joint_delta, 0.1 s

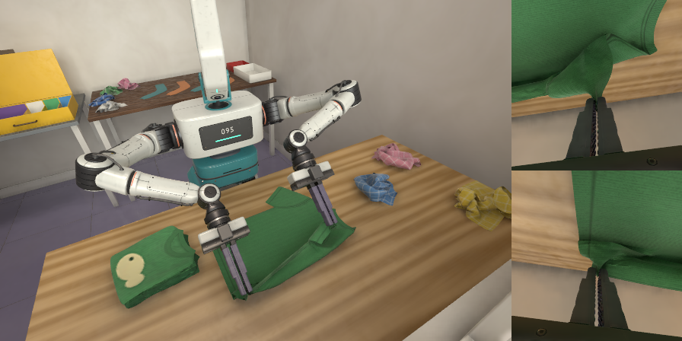R joints 107 36 -117 111 -148 60 -83, 640 -140 855, 86 4 -51, -5 100 0, 5. L joints 117 39 -113 119 -127 69 -89, 582 152 899, 78 1 -63, -2 100 0, 4. Torso joints 195. Base. Camera 964 -215 1450, -76 29 -59, 40 91 -6

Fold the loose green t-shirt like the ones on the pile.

R492507497522471516520502 L486509489555446526553502 B500500500
